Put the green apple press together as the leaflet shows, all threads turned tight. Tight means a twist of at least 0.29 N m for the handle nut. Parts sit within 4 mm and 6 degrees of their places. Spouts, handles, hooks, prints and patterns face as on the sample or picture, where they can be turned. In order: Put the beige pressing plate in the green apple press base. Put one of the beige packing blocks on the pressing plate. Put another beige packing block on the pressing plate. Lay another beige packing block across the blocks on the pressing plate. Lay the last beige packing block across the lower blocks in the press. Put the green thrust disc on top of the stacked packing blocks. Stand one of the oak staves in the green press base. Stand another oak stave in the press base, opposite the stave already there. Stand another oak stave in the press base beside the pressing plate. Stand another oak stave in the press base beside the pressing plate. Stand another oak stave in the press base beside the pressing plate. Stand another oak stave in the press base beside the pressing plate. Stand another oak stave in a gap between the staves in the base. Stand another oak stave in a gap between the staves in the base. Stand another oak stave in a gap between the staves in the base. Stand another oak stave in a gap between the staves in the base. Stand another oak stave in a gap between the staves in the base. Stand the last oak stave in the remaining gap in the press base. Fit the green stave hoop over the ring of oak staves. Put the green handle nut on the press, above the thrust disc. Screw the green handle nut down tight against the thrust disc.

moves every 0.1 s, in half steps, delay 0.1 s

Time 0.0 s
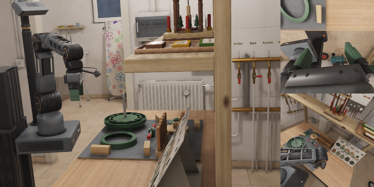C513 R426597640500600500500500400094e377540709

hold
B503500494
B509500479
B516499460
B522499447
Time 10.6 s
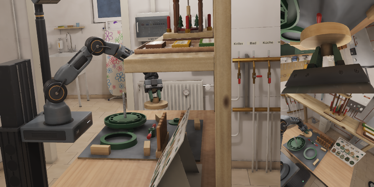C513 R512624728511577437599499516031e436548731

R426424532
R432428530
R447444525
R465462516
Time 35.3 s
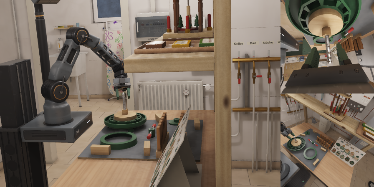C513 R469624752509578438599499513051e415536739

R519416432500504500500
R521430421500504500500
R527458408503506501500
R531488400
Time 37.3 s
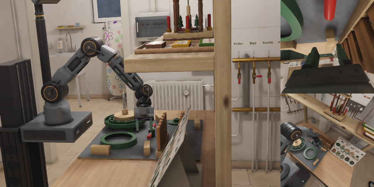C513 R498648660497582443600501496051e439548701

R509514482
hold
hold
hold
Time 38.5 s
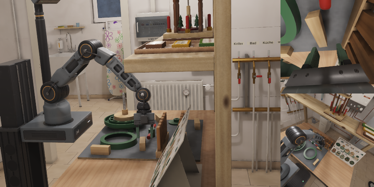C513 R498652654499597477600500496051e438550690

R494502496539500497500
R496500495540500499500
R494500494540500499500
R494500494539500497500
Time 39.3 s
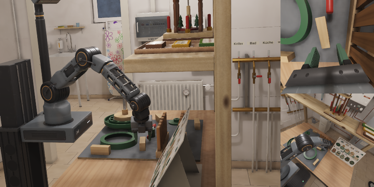C513 R496652652502594534600500496051e436558675

R497498499515500499500
hold
hold
hold
R498512505
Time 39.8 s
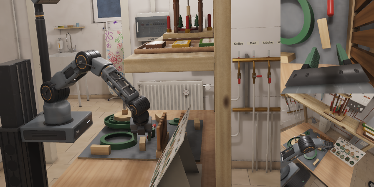C513 R495652651502591542600500496051e437561672

R496522512
R495534510
R498540505
R499538503
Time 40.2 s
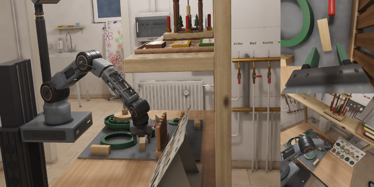C513 R494656653502591542600500496051e437562672

R500528500
R500516500
hold
hold
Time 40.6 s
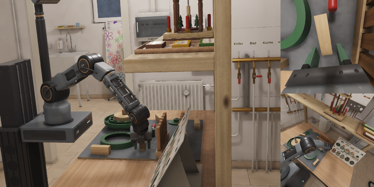C513 R494662653502591542600500496051e439565670

R500500500501500502466
hold
hold
R500498500
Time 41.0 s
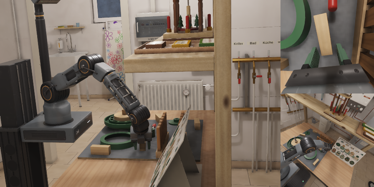C513 R494662653501590543600501496051e439566670

hold
hold
hold
hold
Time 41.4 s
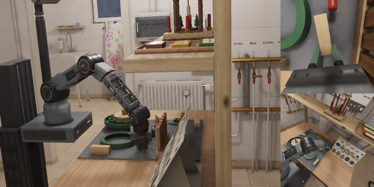C513 R494662653501590543600501496028e439566670

R500498500
R500484500
R500462500500502500500
R501432502500504500500
R499410509500504500500
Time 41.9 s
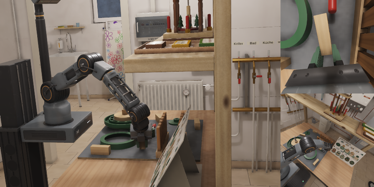C513 R494658653501591542600501495027e438563671

R495414529500504500500
R489436553502504499500
R485464579502504499500
R479484598502504499500
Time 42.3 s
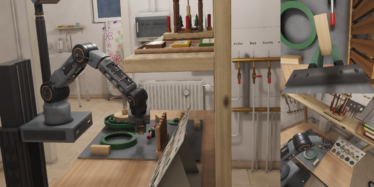C513 R493642659503591542600500492027e432552677

R477494610500504500500
R477498612500506500500
R477498610
R477498610502504499500
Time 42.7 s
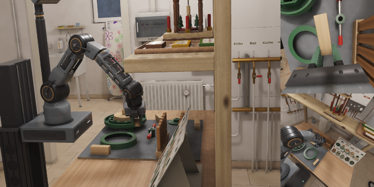C513 R488640681505591542599500488027e427542689

R477498610502504499500
R478500607502504499500
R477498610502504499500
R477498610502506499500
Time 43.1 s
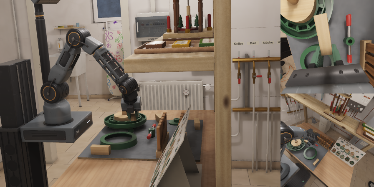C513 R483640705507590542599499485027e422536700

R478498607
R480498600500504500500
R484498577
R490498550502502499500
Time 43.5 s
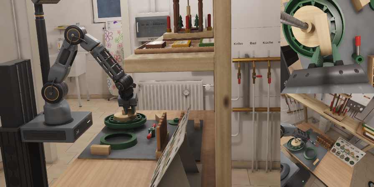C513 R478640727509590542598499482027e418532709

R497500522
hold
hold
hold
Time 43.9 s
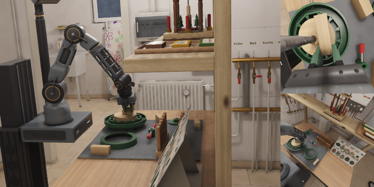C513 R476640734509590543598499481027e417532712

hold
R497506499499500503500
R497514497499500504500
R497518499
R498516501
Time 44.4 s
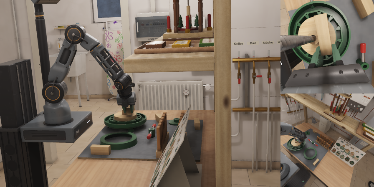C513 R476641734508590542598500481027e418532712

R498510501
hold
hold
R499502498498500501510
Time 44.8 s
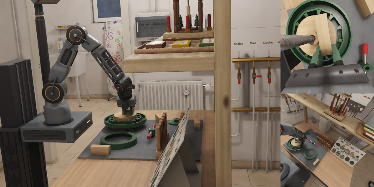C513 R476643734508590542598501481027e419533712

R500502500498500501509
hold
hold
hold
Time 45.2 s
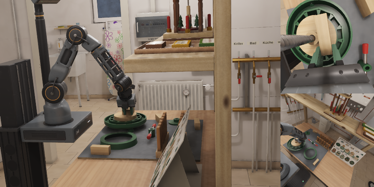C513 R476643734507590542598501481033e419533712

hold
R501492497
R501476497
R502458499
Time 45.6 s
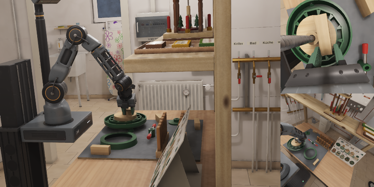C513 R476643734507591542598501481036e419533712

R503446501496496501500
R517452500490494501500
R542472498484492501500
R570494499480488503514
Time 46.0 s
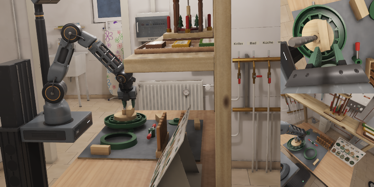C513 R478633734506593537599500484036e413530712

R592506504474484505500
R600514514469482502500
R593524531468482500500
R578534553468480498500
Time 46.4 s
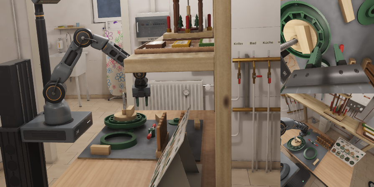C513 R498634736500598518600500496042e426537716

R557542573468482498500
R544546584469482496500
R539548588471482495500
R537548589472482497500
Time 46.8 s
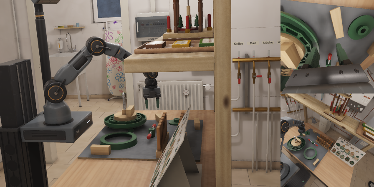C513 R510643751501600495600500509050e439550728

R536546585472484497500
R529538570478486497500
R519526548484490497500
R510514524
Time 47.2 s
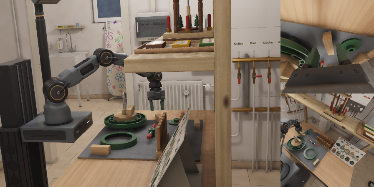C513 R516651768504597477598501520050e446567742

R503506509497498499500
hold
R500498500
hold
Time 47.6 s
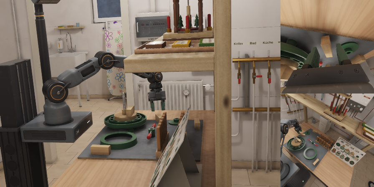C513 R517653770505597474598500521050e447571745

hold
R497510499
R493522498
R494534500
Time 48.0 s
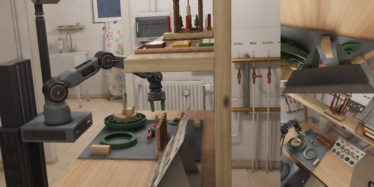C513 R517654770505597475598500521050e447571745

R497538499
R500536500
R500528500
R500516500
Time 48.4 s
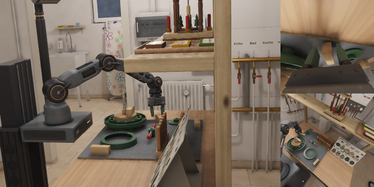C513 R516661770505597475598500521050e448574746

hold
hold
R500498500500498500467
hold
hold
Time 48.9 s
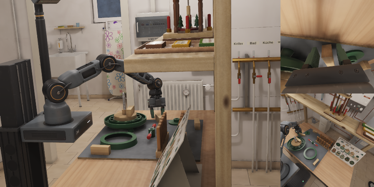C513 R516663770505597475598500522050e449575746

hold
hold
hold
hold
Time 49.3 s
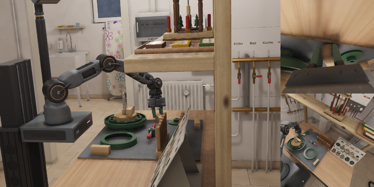C513 R516663770505597475597500522028e449575746

hold
R499498498
R497486499500502500500
R496468499500504500500
R478448503500506500500
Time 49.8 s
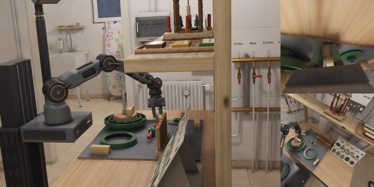C513 R516662769505597475598500522028e448574746

R458432506500510500500
R439424508500512500500
R431422509500512500500
R427422508500512500500
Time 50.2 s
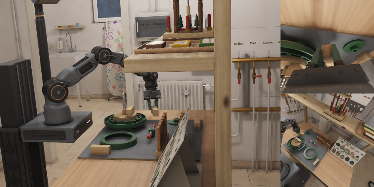C513 R508648771504597475599500515028e442562745

R425424509498514501500
R418434507499514503500
R407448507501514502500
R399466503500514500500
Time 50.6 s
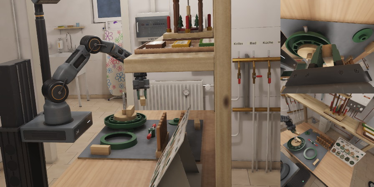C513 R492633772502597475600500506028e429547742

R394482501498514501500
R396496498499514503500
R402504492501514502500
R426514477501514502500
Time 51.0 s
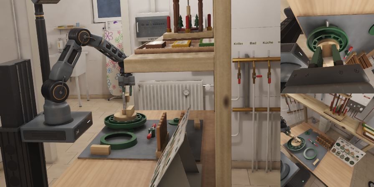C513 R470629772499597475600500496028e416537738

R455526463500514500500
R492540446500512500500
R516546435500512500500
R521538444499510503500
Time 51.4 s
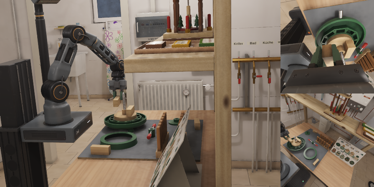C513 R460634765497597476599500486028e412533734

R515524465498506501500
R507510485
hold
hold
